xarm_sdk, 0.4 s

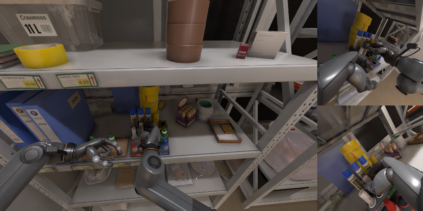R 532 103 1123, 67 69 -27, 72 -69 3, 14, tips 18 33 123, 25 64 125, 6 62 124, -14 43 56. L 387 190 1104, -27 -82 -50, -95 31 0, 35, tips 17 -21 124, 26 -72 125, 6 -73 125, -13 -40 66. Base. Camera 138 5 1535, 81 4 -58, 5 -100 0
right.set_servo_cartesian([531.7, 103.3, 1123.3, 173.7, -74.0, 52.1])
right.set_gripper_position(120)
right.move_thumb(18.1, 33.3, 122.7)
right.move_index(25.1, 64.2, 124.7)
right.move_middle(5.6, 62.3, 123.6)
right.move_ring(-13.6, 43.1, 55.9)
left.set_servo_cartesian([386.6, 190.5, 1104.0, 180.0, -59.9, -107.8])
left.set_gripper_position(311)
left.move_thumb(16.6, -21.1, 123.7)
left.move_index(25.8, -72.3, 125.0)
left.move_middle(5.6, -73.0, 125.1)
left.move_ring(-13.1, -40.2, 66.3)
base.move(0.0, 0.0, 0.0)

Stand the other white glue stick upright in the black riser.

right.set_servo_cartesian([530.1, 103.2, 1123.4, 178.7, -72.5, 47.4])
right.set_gripper_position(0)
right.move_thumb(20.0, 45.2, 119.2)
right.move_index(24.1, 55.1, 121.6)
right.move_middle(5.6, 58.4, 122.2)
right.move_ring(-13.5, 43.1, 55.8)
left.set_servo_cartesian([386.6, 190.5, 1103.9, 180.0, -59.9, -107.8])
left.set_gripper_position(310)
left.move_thumb(16.7, -21.3, 123.6)
left.move_index(26.2, -72.3, 125.0)
left.move_ring(-13.4, -40.8, 65.6)
